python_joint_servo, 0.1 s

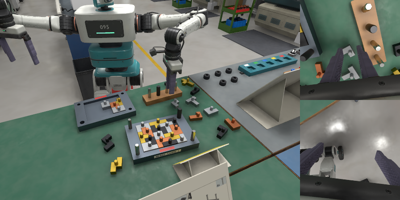R joints 126 73 -95 109 -69 114 -125, 360 -371 219, 0 0 -100, -26 -97 0, 128. L joints 115 59 -110 97 103 -90 -43, 467 339 103, 0 0 -100, -98 -20 0, 34. Torso joints 312. Base. Camera 1211 238 638, -78 0 -63, 2 100 -2
right.servo_j([2.200, 1.268, -1.663, 1.902, -1.209, 1.989, -2.180])
right.gripper.move(0.128)
left.servo_j([2.007, 1.034, -1.915, 1.688, 1.795, -1.579, -0.752])
left.gripper.move(0.034)
torso.move(0.312)
base.move(0.000, 0.000, 0.000)

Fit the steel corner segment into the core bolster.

right.servo_j([2.197, 1.270, -1.665, 1.904, -1.213, 1.986, -2.182])
left.servo_j([1.964, 1.089, -1.937, 1.682, 1.745, -1.541, -0.811])
torso.move(0.313)
